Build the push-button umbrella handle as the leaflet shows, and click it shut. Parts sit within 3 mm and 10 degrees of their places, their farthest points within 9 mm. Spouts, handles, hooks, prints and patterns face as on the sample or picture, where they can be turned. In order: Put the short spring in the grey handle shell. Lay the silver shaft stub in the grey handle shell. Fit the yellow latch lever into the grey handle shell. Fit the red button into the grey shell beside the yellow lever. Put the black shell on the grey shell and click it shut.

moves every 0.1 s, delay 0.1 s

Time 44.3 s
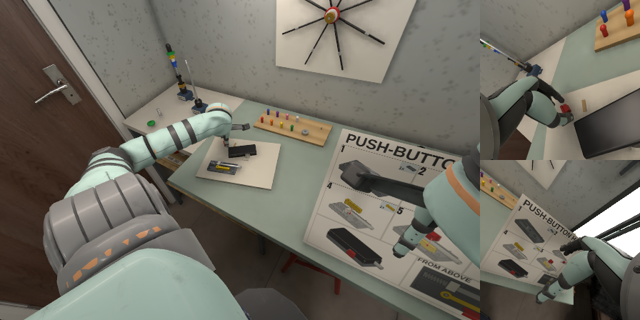C549 R544568276500600500577500563081t513490603i518589604m503590605e587507221 L467635390500600500525500403013t513478604i513443606m505463563e411585324

Lt500496500i500505500
Lt500497500i500505500
Lt500497500i500506500
Lt499496500i500506500
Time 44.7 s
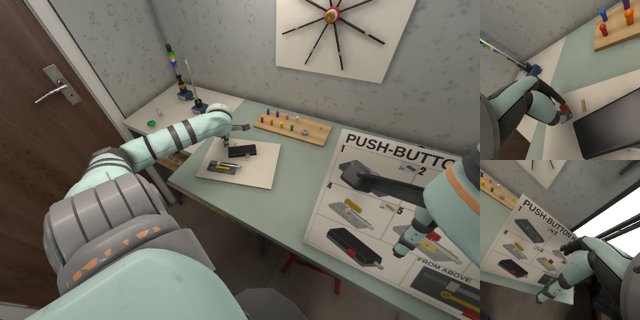C549 R544568276500600500577500563081t513490603i518589604m503590605e587507221 L467635390500600500525500403007t513475604i513448606m505463563e411585324

Lt500498500i500503499
Lt500494498i501507497m500500498
Lt501490497i502510496m500500497
L500496499t501489496
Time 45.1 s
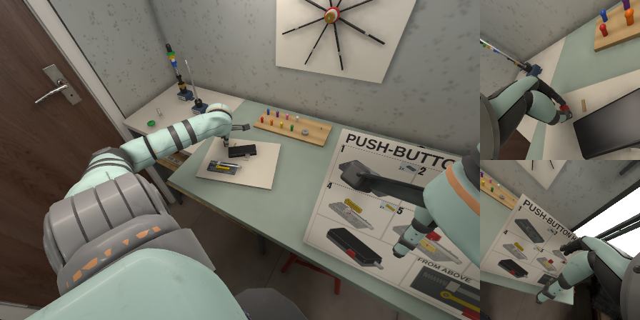C549 R544568277500600500577500563081t513490603i518589604m503590605e587507221 L467635390500600500525500403006t513475604i513450605m505463561e411585324

L500493499t501488497i502510497m500500497
L500489499m500500497
L500485498i501511496
L500485496500503500500m500500497
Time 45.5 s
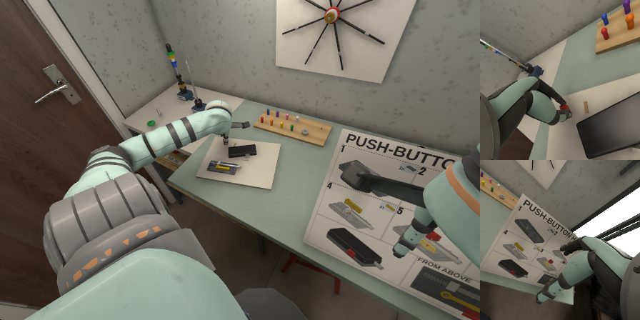C549 R544568276500600500577500563081t513490603i518589604m503590605e587507221 L467631390500600500525500403005t513473604i514450606m505463558e411583324

L500487494500507500500
L500491491499515500500
L500495486498522500500m500500498
L500498481498530500500
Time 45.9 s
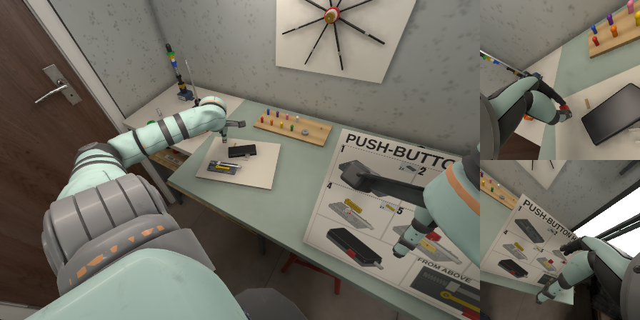C549 R544568276500600500577500563081t513490603i518589604m503590605e586507221 L467628386500600498503498400005t513474605i513450605m505463556e405579322

L500498477498537500500
L501498475497540500500m500499498
L501498475497540501500
L501499475498541501500e489484493
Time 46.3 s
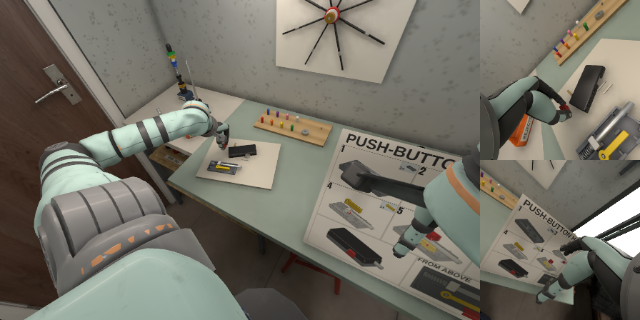C549 R544568276500600500577500563081t513490603i518589604m503590605e587507222 L467628376497600496447495415005t513474605i513450605m505462553e397570316

L501499475498542501500e492487495
L501499475498542502500e496489499
L501500474498541502500e500496501
L501500474498540502500e502502502
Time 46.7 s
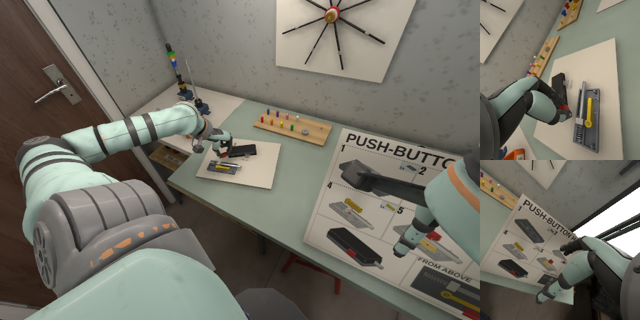C549 R544568277500600500577500563081t513490603i518589604m503590605e587507221 L467628365491600498407491464005t513474605i513450605m505462553e394566314

L501500475499539502500
L501500478499535502500
L501500482499528502500
L500501487499520501500
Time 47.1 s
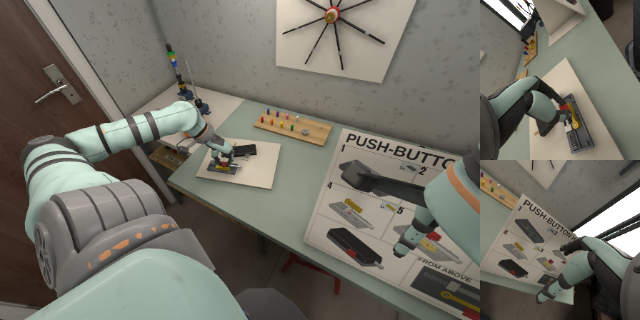C549 R544568277500600500577500563081t513490603i518589604m503590605e587507221 L468629356488599503402488514005t513474605i513450605m505462553e396567316

L500501491499512501500
L500500495500505501500
hold
hold
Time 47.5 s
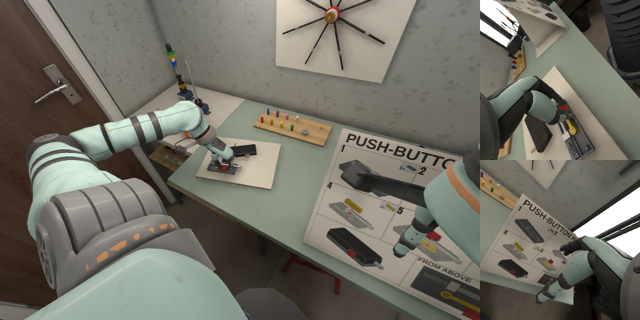C549 R544568276500600500577500563081t513490603i518589604m503590605e587507221 L468630354487599504404487525005t513474605i513450605m505462553e396567317

L500500499500500500500
L500502499
L500503499
L499503499
L500502499
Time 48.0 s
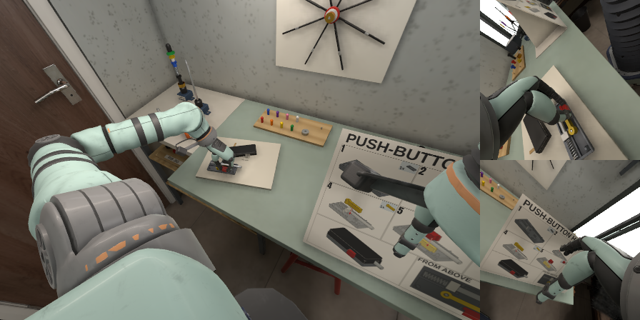C549 R544568277500600500577500563081t513490603i518589604m503590605e587507221 L468632355487599504404487525005t513474605i513450605m505462553e397568317

L500501499
L500500499
L501500499
Lt502489497i501510497
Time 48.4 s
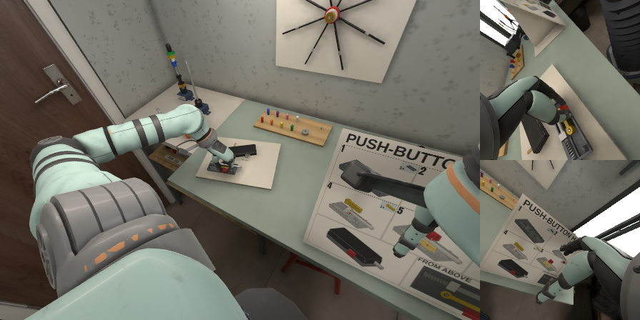C549 R544568276500600500577500563081t513490603i518589604m503590605e587507221 L468633355487599504404487525005t513474605i513450605m505462553e397569317

L501499498500500499500
L500499498499500495500
L498499499498500492500
L498499499498500494500
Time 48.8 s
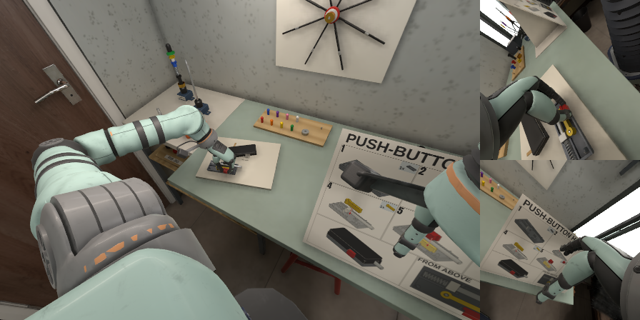C549 R544568276500600500577500563081t513490603i518589604m503590605e587507221 L468633355492600503404492526005t513474605i513450606m505462553e396572315

hold
hold
hold
hold
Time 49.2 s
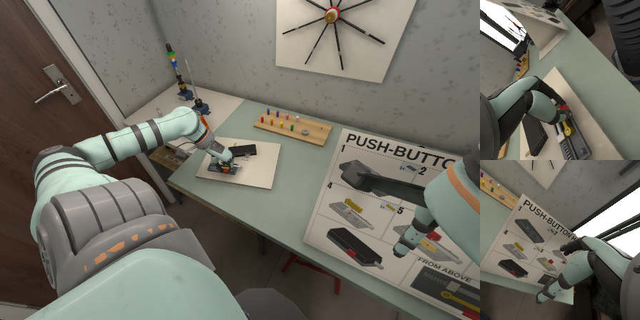C549 R544568277500600500577500563081t513490603i518589604m503590605e587507221 L468633355496600501403496526005t513474605i513450606m505462553e396573315

L500499499t501494498i501505498
Lt499500500i500500501
Lt500501500i500499500
Lt500502500i500498500
L500498499t500502500i499498499
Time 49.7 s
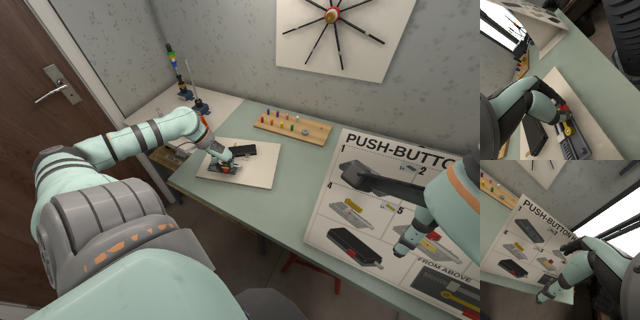C549 R544568276500600500577500563081t513490603i518589604m503590605e587507221 L468633355496600501403496526007t513475605i513449606m505462553e396573315

L500496499t500502500i499497500
L499492498t500503500i499496500
L500488499t500501500i500497500m500502503
L502488501500504500500t500506500i500493500m500501503
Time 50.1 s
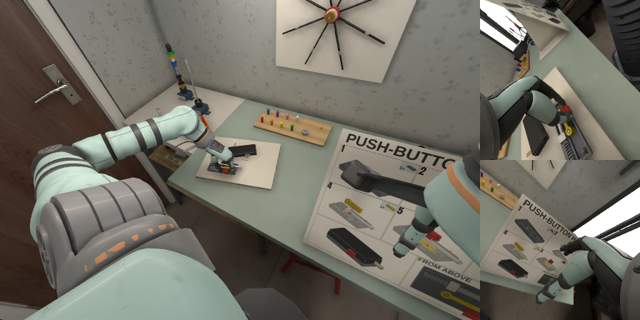C549 R544568276500600500577500563081t513490603i518589604m503590605e587507221 L468631355496600501403496526012t513478605i512445606m505462553e396571315

L503491504500510500500t500511500i500488500m500501506
L506494511500518499500t500514500i500485500m500500504
L510496517500526499500m500500505
L513497522500534499500m500500504
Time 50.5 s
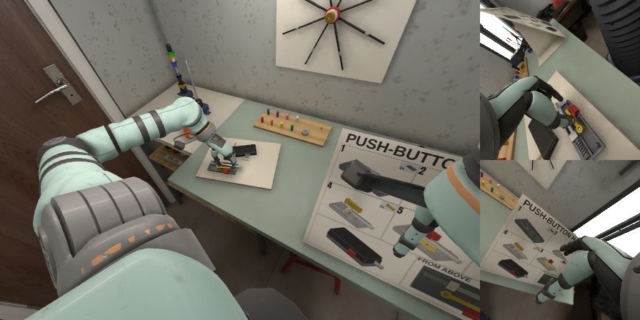C549 R544568277500600500577500563081t513490603i518589604m503590605e587507222 L470629358497600502409496540025t513487605i512434606m505464558e400571320

L515497525499540499500
L516496527499543499500
L516496526500542499500
L514497522500537500500
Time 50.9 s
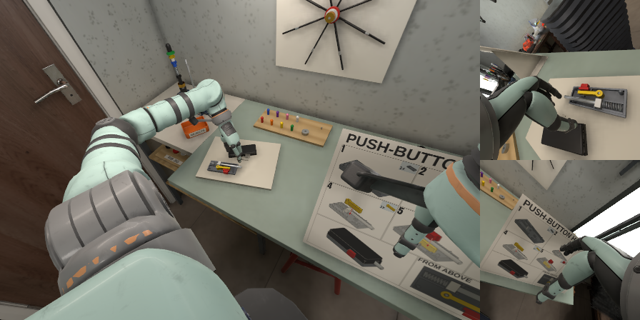C549 R544568277500600500577500563081t513490603i518589604m503590605e587507221 L477628370500600500454500589034t513492605i513429606m505464562e426573338

L512499518500530501500
L508500512501521501500
L505500506501513500500
L502500502501506500500
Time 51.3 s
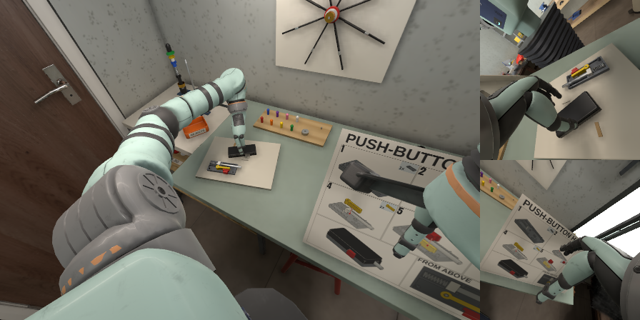C549 R544568276500600500577500563081t513490603i518589604m503590605e586507221 L481629378500600500493500600034t513492605i513429606m505464562e441574343

hold
L500498498
hold
hold
